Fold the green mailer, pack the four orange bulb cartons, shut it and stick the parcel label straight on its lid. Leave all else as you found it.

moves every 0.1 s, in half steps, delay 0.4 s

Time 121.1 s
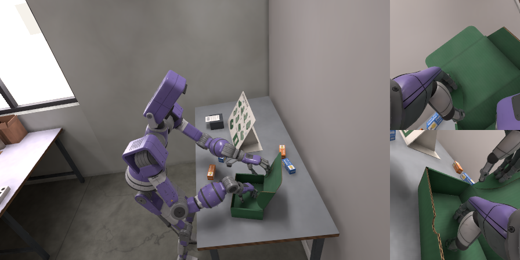C535 R523802488505600495584499555051t515514624i521581625m504578625r488580622e432767455 L544769503539591487414542530055t515487624i521417626m504418626r487419621e468761580

Ri501497499 L461498519i500502500
L489502506i500503500
L500504500500502503500i500503500
Rt503504500i500496499
Ri500495500
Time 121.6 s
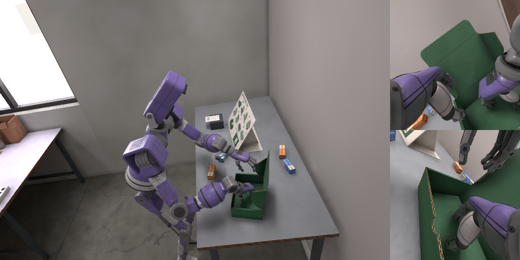C535 R523802488505600495583498555050t515514625i521580626m504578625r488580622e432767455 L527768511525596489412527539055t515487624i521416625m504418626r487419621e465762587

Lm500501499
R494510499 L488500504t500504500i500496500m500496499r500496500
R494486499 L466498512
R497452500i500495500 L471492534m500496500
R503414500499498498500t499500500i500499500 L505480563
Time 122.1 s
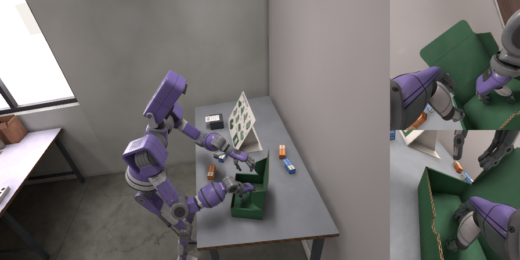C535 R523802488504600494584499555050t515514624i521580625m504578625r488580622e432767455 L526769511524597489412526540054t515487624i521419625m504419626r487419621e465762588

R498400504t498498500i500502500 L541472585503500500500
R489400506500498497500t497497500i500503500 L560468590
R469420507499498496500 L564468585
R445446511497496493500 L564468585
R436470513498496491500 L563470583
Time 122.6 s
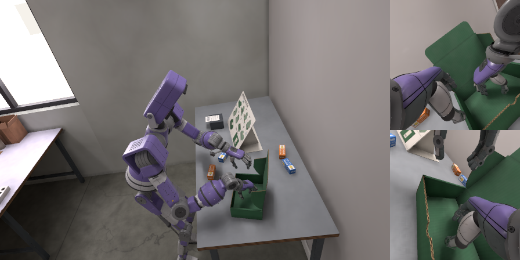C535 R522791488505600494583500556045t517517624i521576625m504578625r488579622e436765453 L524766520524597489412526540061t515491624i521415625m504415625r487415621e463761597

R443484513498496491500 L565468586
R465494508 L564468585501500502500
L565468583
L565470583
L567470585
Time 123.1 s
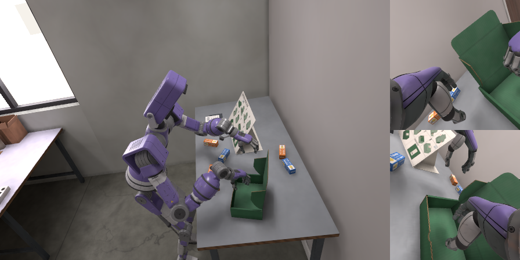C535 R512775491511599493581495558049t515515624i521578625m504578625r488579622e430765449 L540757542523597490412526540061t515491624i521415625m504415625r487415621e467752610

L563470583
L554472572
L546476560502500499500
L536482548
L522490531
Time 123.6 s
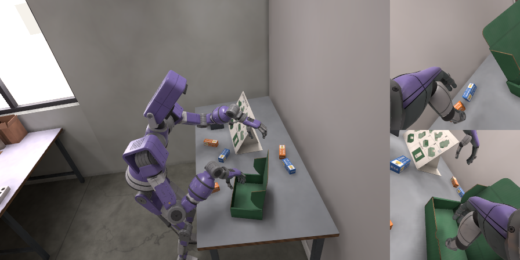C535 R509774491512599492581494558049t515515624i521578625m504578625r488580622e429766449 L557749564522597490412524541061t515491624i521415625m504415625r487415621e472742618

L510496512
hold
L500502500
hold
hold
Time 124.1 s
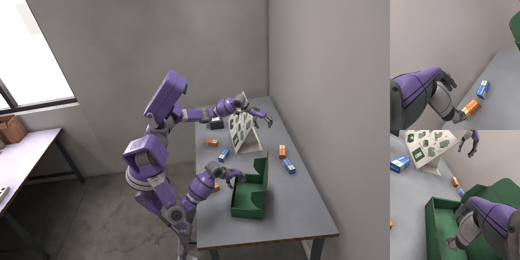C535 R509774491512599492581495558049t515515624i521578625m504578625r488580622e429766449 L566744576523597491412525541061t515491624i521415625m504415625r487415621e474737619

R498500501
R496500501 L497500500
hold
hold
R500500500 L500502500
hold
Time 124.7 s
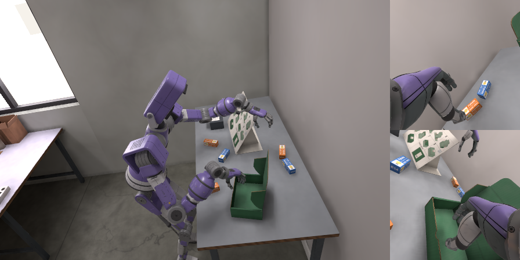C535 R509774492512599492581495558049t515515624i521578625m504578625r488580622e429766449 L566744577523597491412525541061t515491624i521415625m504415625r487415621e474737619

hold
B501495498
B502488494
B504479490
B505473487
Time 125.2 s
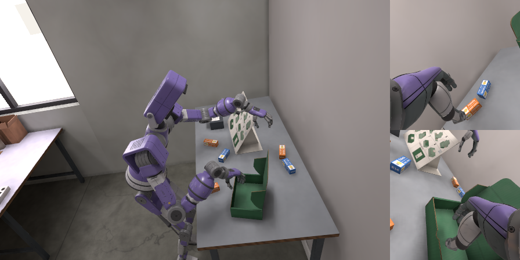C535 R508774492512599492581495558049t515515624i521578625m504578625r488580622e429766449 L566744577523597491412525541061t515491624i521415625m504415625r487415621e474737619

B506469485
B506469484
R500500500 B505472486
B504478489
B502485493
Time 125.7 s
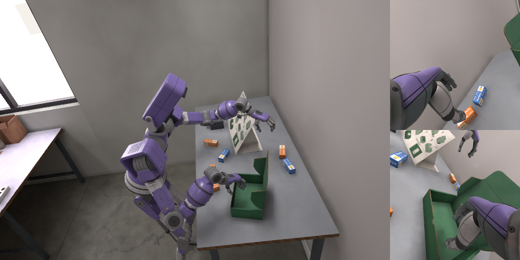C535 R507774477512599492583495555049t515515624i521578625m504578625r488580622e426766438 L568744560523597490414525544061t515491624i521415625m504415625r487415621e477737606

hold
hold
hold
hold
hold
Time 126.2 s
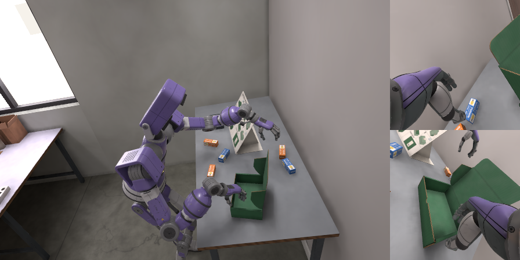C535 R505774463512599492585494552049t515515624i521578625m504578625r488580622e423766426 L568744543522597490415525547061t515491624i521415625m504415625r487415621e480737593

hold
hold
L503504503
L513520513506496501500
L527542524513490500500
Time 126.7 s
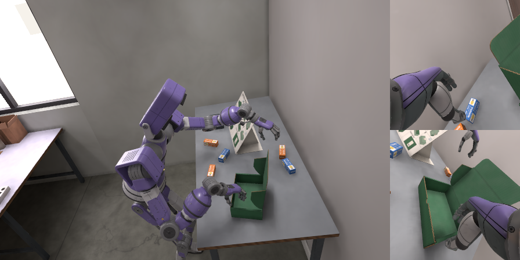C535 R505774464512599492585495553049t515515624i521578625m504578625r488580622e423766427 L568744544522597489415525547061t515491624i521415625m504415625r487415621e480737593

L544564539520484499500
L552576548523482499500
L556582553524482498500
L557584551524482498500
L557584551524480498500
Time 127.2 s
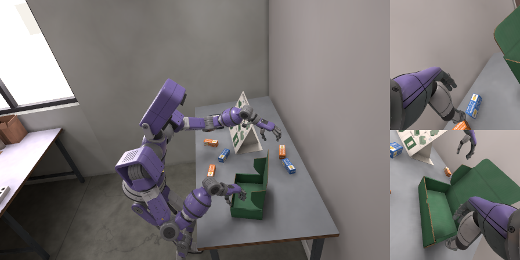C535 R505774464512599492585495553049t515515624i521578625m504578625r488580622e423766427 L573752549523597498412521543061t515491624i521415625m504415625r487415621e480738592

L556582550524480498500
L555578548524482498500
L548572543523484499500
L538554534519488498500
L526536523513490497500
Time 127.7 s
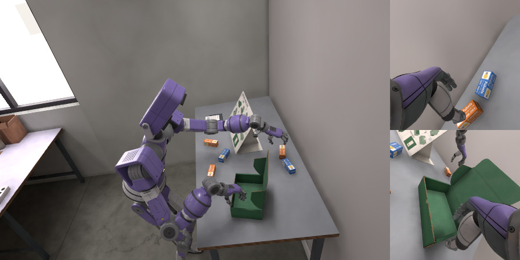C535 R505774464512599491585495553049t515515624i521578625m504578625r488580622e423766427 L588773563521595522406514532061t515491624i521415625m504415625r487415621e485738583

L514520514
L507508505
L503502503
hold
hold
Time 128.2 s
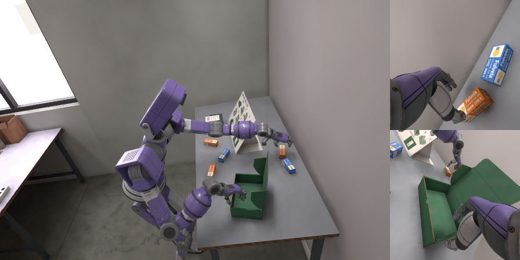C535 R505774464512599492585495553049t515515624i521578625m504578625r488580622e423766427 L596786572519591537403510524061t515491624i521415625m504415625r487415621e491735571

hold
hold
hold
L500498500
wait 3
L498520501500502500500
L498540504500504500500
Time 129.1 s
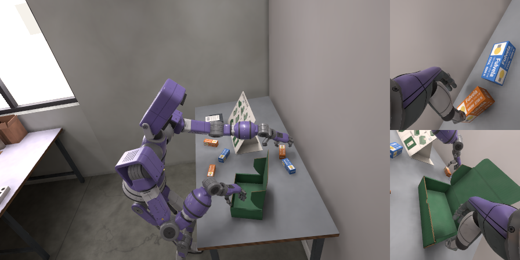C535 R505774464512599492585495553049t515515624i521578625m504578625r488580622e423766427 L597786572519591537403511524061t515491624i521415625m504415625r487415621e491735571

L498554504500504500500
L500552503500504500500
L498546501
L498532501
L500518500
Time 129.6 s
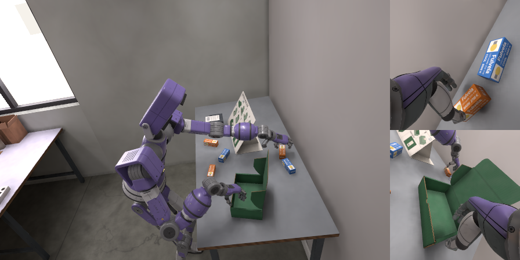C535 R505774464512599492585495553049t515515624i521578625m504578625r488580622e423766427 L596792573520591536404511525061t515491624i521415625m504415625r487415621e492735569

hold
hold
hold
Lt500496500i500504500m500503500r500503500
Lt500491500i500509500m500508500r500509500
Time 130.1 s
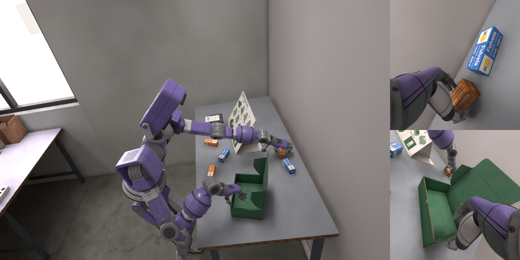C535 R505774464512599492585495553049t515515624i521578625m504578625r488580622e423766427 L596800573520591536404510526061t515491624i521415625m504415625r487415621e494733563

L500498500t500487500i500513500m500512500r500512500
Lt500489500i500512500m500512500r500512500
Lt500490500i500510500m500511500r500510500
Lt500497500i500504500m500504500r500505500
Lt500499499i500500499m500499500r501500500
Lt501494498i500501499m500499499r501500500
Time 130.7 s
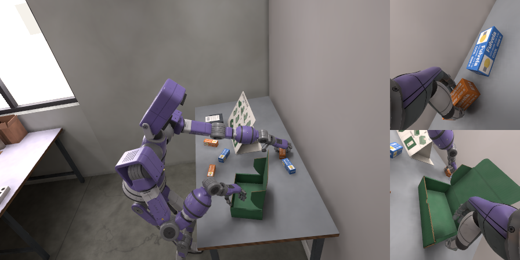C535 R505774464512599492585495553049t515515624i521578625m504578625r488580622e423766427 L596799573520591536404511526038t515480624i521428625m504426625r487427621e494733564

R498500494 L500498500t501491498i500503499m500500499
R491500461 L500476500m500502500r500501500
R482500427 L497448500t500493499i500505500m500503500
R479500417 L485424494
R481500433 L469416487t499493499
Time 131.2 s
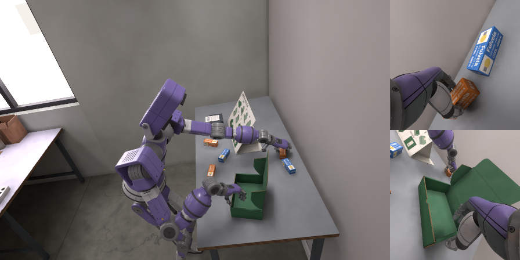C535 R505774463511599492585495553049t515515624i521578625m504578625r488580622e423766427 L596799573520591536404510526035t516479624i521429625m504428625r488429622e494733564

R490500459 L441434476500500497500r500502499
L415456466e440538572
L402474461499500498500
R500498500 L399476458499500498500
L399478458499500498500t500492499r500500501
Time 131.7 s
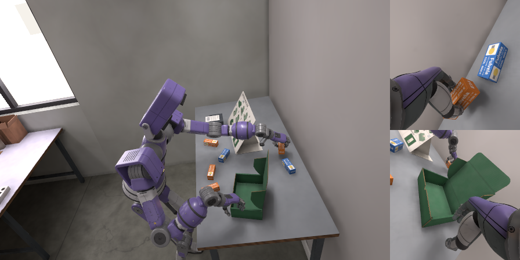C535 R501774447512599492585494553049t515515624i521578625m504578625r488580622e414762417 L590782570521591536404511526035t515479624i521430626m504429625r488429622e485740579

L398478457499498498500
L398478457499498498500
L401478457r500502499
L402478456499500498500
L404480452499500498500
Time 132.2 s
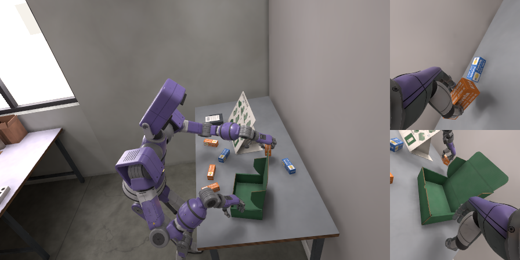C535 R501774447511599492585495553049t515515624i521578625m504578625r488580622e414762417 L564776560523590536405514526034t515479624i521430626m504429625r487429622e470748593

L414482439499500498500e488520489
L426484421499500498500e504526463
L440486410500498497500e514530442
L446486402500498497500
R500502500 L448488401499500498500
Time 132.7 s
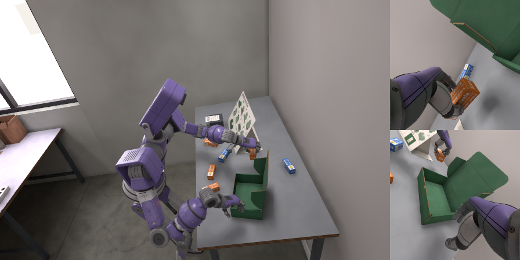C535 R501774447511599492585495553049t515515624i521578625m504578625r488580622e414762417 L539770548525590535405517526034t515479624i521430626m504429625r487430621e462753595

L448488401499500498500
L449488402499500496500
L455492403
L483508406499498496500e514510419
L519526415498498494500
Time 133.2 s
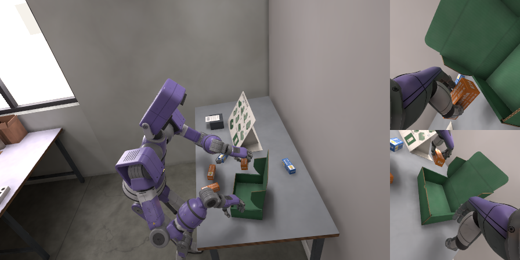C535 R501774447511599492585495553049t515515624i521578625m504578625r488580622e414762417 L525767524528590535405520525034t515479624i521430626m504429625r487430621e466760577

L548540432497500493500
L559542452498500494500
L552538468499500496500
L539526478497500497500
L524516488497500497500
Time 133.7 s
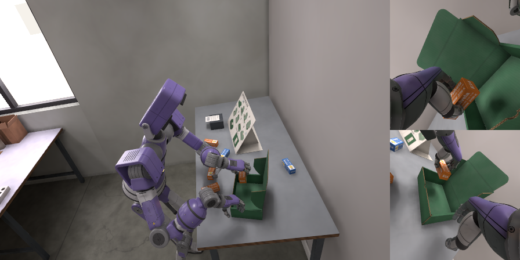C535 R501774447511599491585495553049t515515624i521578625m504578625r488580622e414762417 L524770501532588534406525523034t515479624i521430626m504429625r487430621e469763558

hold
hold
L501500502
hold
hold
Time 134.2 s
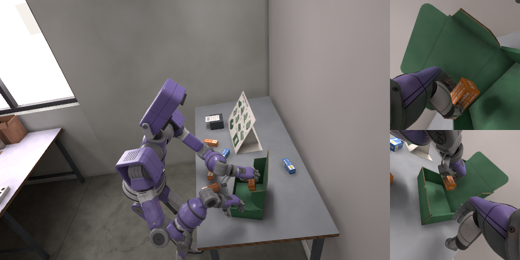C535 R501774447512599492585495553049t515515624i521578625m504578625r488580622e414762417 L532776496534588534407527523034t515479624i521430626m504429625r487430621e469762553

L508522504
L513544507
L520560515e492506522
L520564518e493504523
L514568514
L505564503
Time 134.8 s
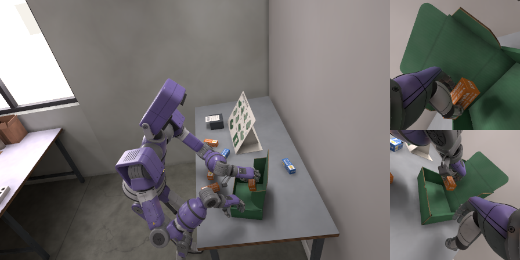C535 R501774447512599492585495553049t515515624i521578625m504578625r488580622e414762417 L534779496534588534407527523034t515479624i521430626m504429625r487430621e468763555

L502548499
L500532500
L500516500
L500506500
hold
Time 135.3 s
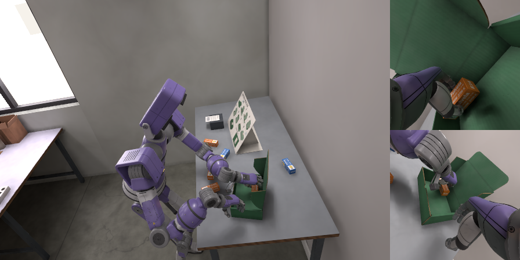C535 R501774447512599492585495553049t515515624i521578625m504578625r488580622e414762417 L537795499534588534407527523034t515479624i521430626m504429625r487430621e466765557

hold
Lt500496499i500502499m500501499r500501500
Lt501500500i500501500m500501500r500501500
Lt500501500i500499500m500499500r500499500
Lt500502500i500498500m500498500r500498500
Lt500502500i500498500m500497500r500497500
Lt500503500i500497500m500497500r500497500
Lt500502500m500497500r500497500
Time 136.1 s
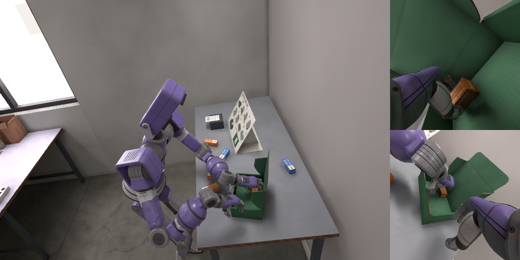C535 R501774447512599492585495553049t515515624i521578625m504578625r488580622e414762417 L537798499534588533407528523036t515480624i521429626m504429625r487429622e465765557

Lm500497500
L502486499
L500466497
L495442494
L487426490i500499500m500501500
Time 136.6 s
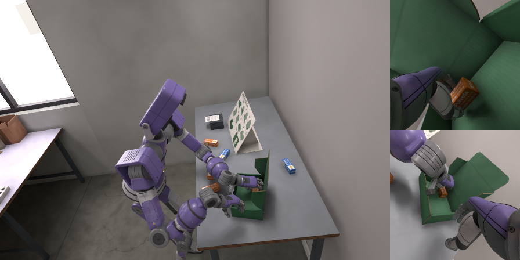C535 R501774447512599492585495553049t515515624i521578625m504578625r488580622e414762417 L537798499534588533407527523043t515483624i521425626m504424625r487425622e465765557

L481418490500500497500r500499500e518488493
L477422498501498494500
L478436508502496493500
L480454511501496492500
L488474510501496494500
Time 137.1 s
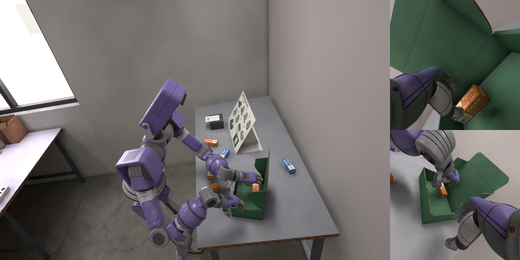C535 R501774447512599492585495553049t515515624i521578625m504578625r488580622e414762417 L535783497535588533407528523044t515483624i521424626m504424625r487424622e468763556

L495490507
hold
hold
L499500498 B499500500
B491497499
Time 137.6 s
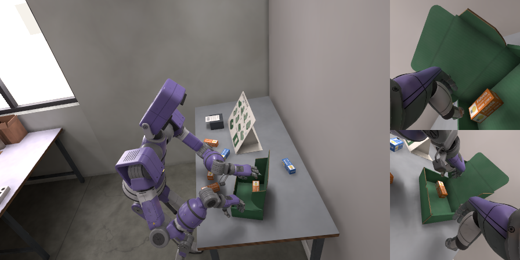C535 R501774447511599492585495553049t515515624i521578625m504578625r488580622e414762417 L531773499538586535408533520044t515483624i521424626m504424625r487424622e469763557

B476492498
B463488498
L490494498500500497500 B458487498
L494496499 B464489498
B479493498
hold
